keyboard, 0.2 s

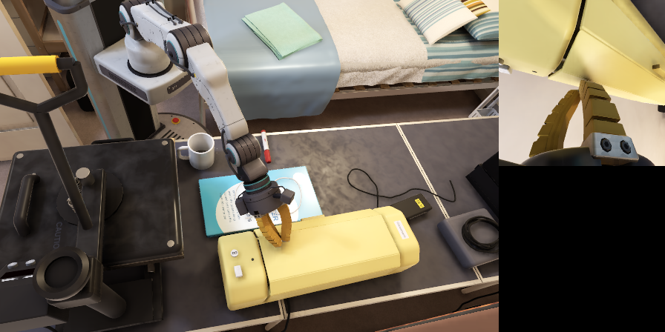R 148 735 265, 43 62 -65, 55 39 74, 1. Camera 886, 8 83 55, 100 -10 0

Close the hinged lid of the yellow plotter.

> a2 r16 w17 k1 q4 j4 z40
